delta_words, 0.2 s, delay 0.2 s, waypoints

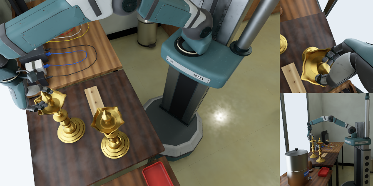R -327 554 347, 38 80 47, -50 60 -62, 37, tips 15 21 124, 21 73 126, 4 73 126. Base. Camera 855, 1 83 56, 100 -1 0

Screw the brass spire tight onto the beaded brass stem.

R right 1 away 1 ccw 54t500500500i500500500m500500500 B500500500
